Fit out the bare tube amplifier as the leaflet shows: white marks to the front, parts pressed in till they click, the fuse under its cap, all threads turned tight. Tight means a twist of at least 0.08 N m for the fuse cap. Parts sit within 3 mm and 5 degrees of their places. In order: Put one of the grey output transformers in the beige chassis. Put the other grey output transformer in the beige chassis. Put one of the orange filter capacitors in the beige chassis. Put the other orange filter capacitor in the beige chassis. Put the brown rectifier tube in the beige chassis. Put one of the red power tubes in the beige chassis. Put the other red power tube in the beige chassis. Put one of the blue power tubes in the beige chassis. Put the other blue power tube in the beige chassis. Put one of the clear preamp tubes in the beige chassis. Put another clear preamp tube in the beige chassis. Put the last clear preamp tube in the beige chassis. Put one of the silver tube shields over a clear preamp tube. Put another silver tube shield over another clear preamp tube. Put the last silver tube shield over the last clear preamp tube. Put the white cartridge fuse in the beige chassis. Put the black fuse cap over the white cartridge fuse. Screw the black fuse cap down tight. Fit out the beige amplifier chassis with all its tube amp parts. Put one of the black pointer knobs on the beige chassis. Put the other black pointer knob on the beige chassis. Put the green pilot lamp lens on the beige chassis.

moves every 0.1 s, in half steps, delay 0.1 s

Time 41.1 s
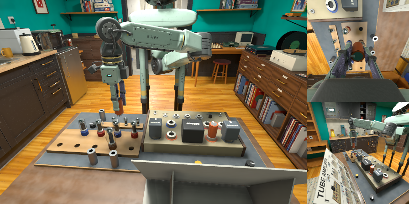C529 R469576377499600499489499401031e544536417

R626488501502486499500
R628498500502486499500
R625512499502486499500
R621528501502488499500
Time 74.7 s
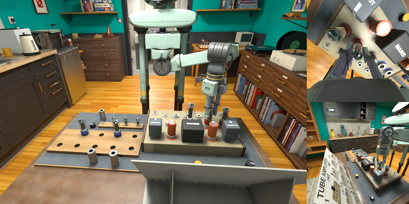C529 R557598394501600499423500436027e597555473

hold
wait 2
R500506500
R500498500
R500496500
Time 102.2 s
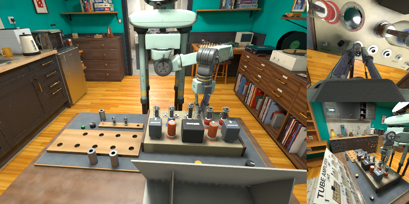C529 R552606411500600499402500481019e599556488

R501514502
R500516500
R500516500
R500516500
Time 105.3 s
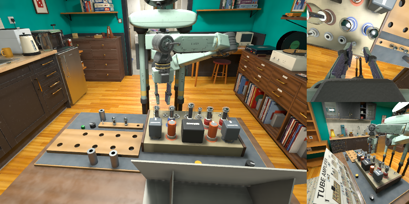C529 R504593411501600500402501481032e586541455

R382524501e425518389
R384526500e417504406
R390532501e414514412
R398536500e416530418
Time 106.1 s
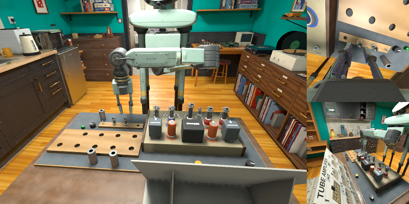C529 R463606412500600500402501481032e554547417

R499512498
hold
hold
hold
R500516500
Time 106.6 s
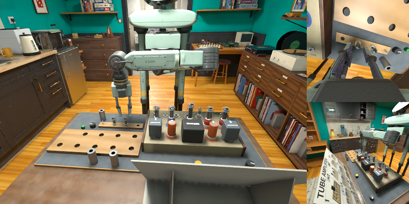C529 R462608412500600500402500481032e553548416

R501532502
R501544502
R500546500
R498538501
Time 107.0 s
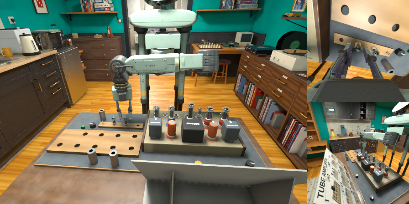C529 R463614412500600500402500481032e553551416

R500524500500500500468
hold
hold
R500500500
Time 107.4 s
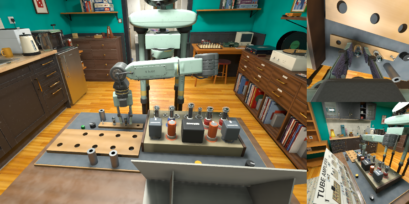C529 R462620412500600500402500481028e553553415

hold
hold
hold
hold
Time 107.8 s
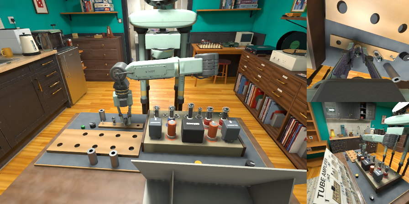C529 R462620412500600500402500481019e553553415

R500498500
R500482500
R506464501
R526444500
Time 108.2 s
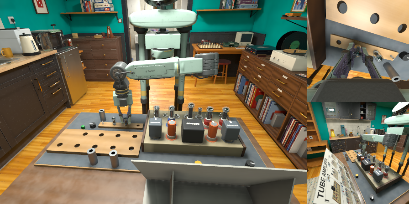C529 R462618412500600500402500481019e553553415

R551432499
R578434500
R598442502
R609454500
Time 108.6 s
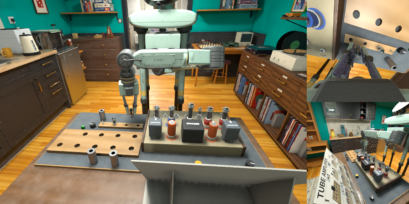C529 R473605412499600499402499481019e563548423

R616462500
R620468500
R623474500e575506604
R625482499e565492615
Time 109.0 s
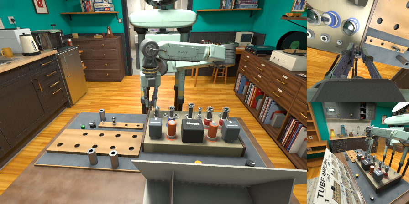C529 R497596412499600499402499481019e582551441

R623488500e553488618
R619494501e543494613
R612504501e533508597
R594516500e520496584
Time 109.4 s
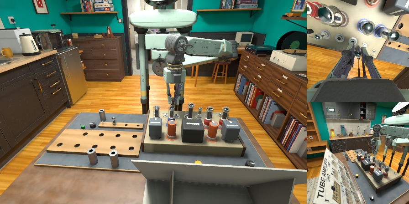C529 R523593412499600500402499481019e594551466

R568526500e511494562
R538526500e506502532
R513522499e504508510
hold
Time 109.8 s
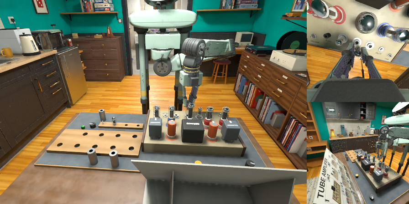C529 R538597413499600500402500481019e597551479

R500504500
hold
hold
R500514500
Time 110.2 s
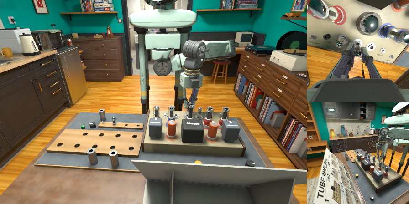C529 R538599412500600500402500481019e597552479

R500524500
R500526500
R500520500
R500518500
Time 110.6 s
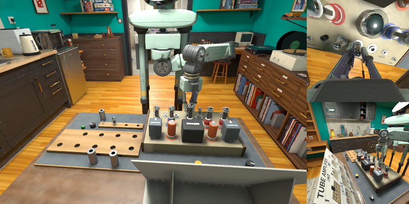C529 R538604412500600500402500481019e598554479

R500516500
R500516500
R500514500
R500512500
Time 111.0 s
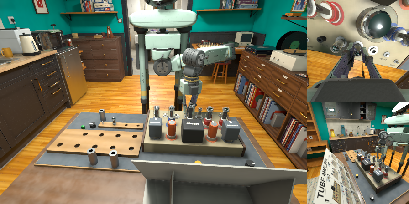C529 R538607412500600500402500481019e598556479

R500516500500500500500
hold
R500516500
hold
R500514500
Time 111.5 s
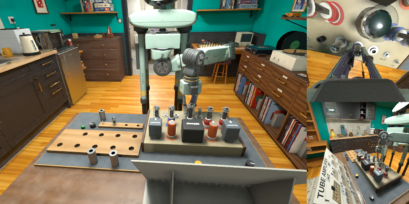C529 R538607412500600500402500481019e598556479

R500506500
R500500500
R500498500
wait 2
R500498500500500500513
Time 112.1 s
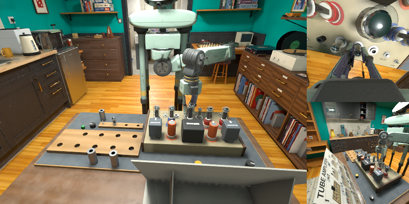C529 R538607412500600500402500481019e598556479

hold
hold
hold
hold
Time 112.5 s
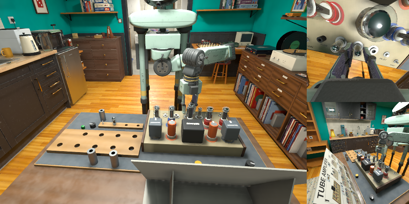C529 R538607412500600500402500481032e598556479

hold
R500490500
R500472500
R500454500
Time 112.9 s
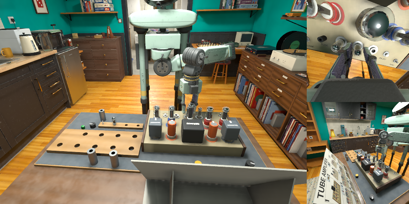C529 R538605412500600500402500481032e598555479

R498442501
R481446500
R452458499
R420472501e474456448
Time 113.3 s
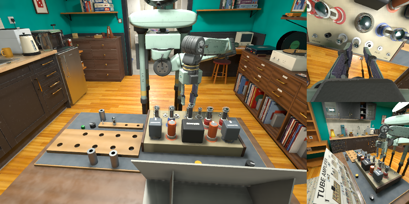C529 R535594413500600499402500481032e597550478

R394484501e463450431
R382496501e455454417
R378502501e453484395
R381508502e446504385
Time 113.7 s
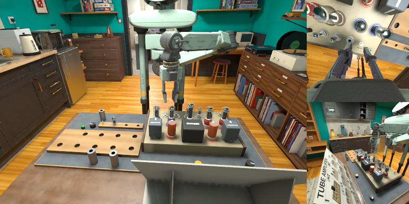C529 R513591412501600500402501481032e589540464

R381512502e437516381
R378516501e423504390
R378518501e414512393
R381522502e408512402
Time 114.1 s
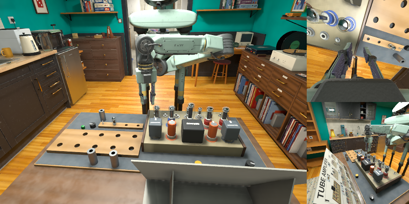C529 R487593413501600500402501481032e576540439

R382526501e402506415
R384528500e397522419
R390532501e399530429
R404540501
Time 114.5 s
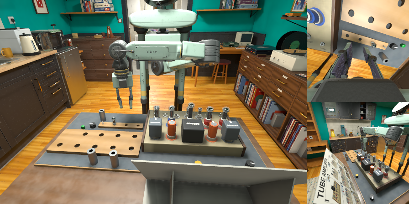C529 R461599413501600500402501481032e554543419

R427542501
R452536499
R477528498
R496520498
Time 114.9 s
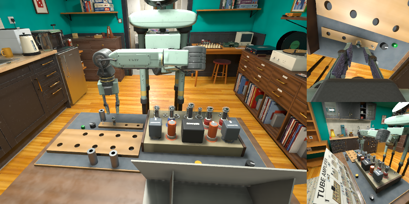C529 R448607413501600500402501481032e538546411

hold
hold
R500500500
hold
R500508500
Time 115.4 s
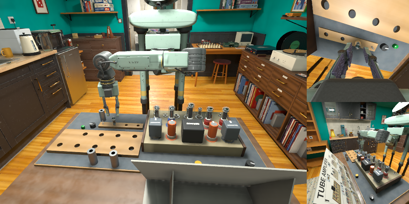C529 R447608413500600500402500481032e538548410

R500522500
R499536503
R501546502
R501544502
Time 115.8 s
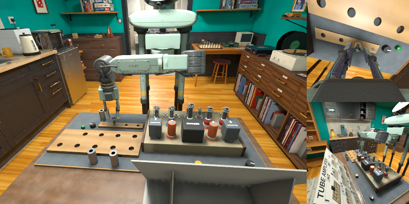C529 R447614413500600500402500481032e538550409

R500530500
R500516500500500500468
hold
hold
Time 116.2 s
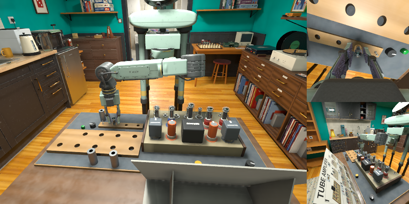C529 R448620413500600500402500481027e538553409

hold
hold
hold
hold
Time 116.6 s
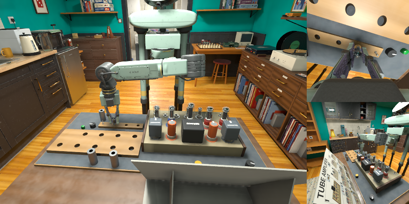C529 R448620413500600500402500481019e538553408

hold
R500490500
R500472500
R512456500
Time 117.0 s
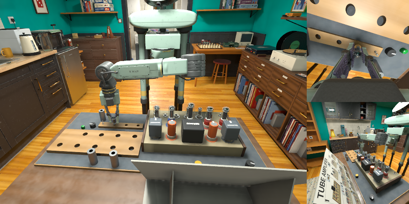C529 R448618413500600500402500481019e538552409

R535446499
R566444499
R592446499
R609452500
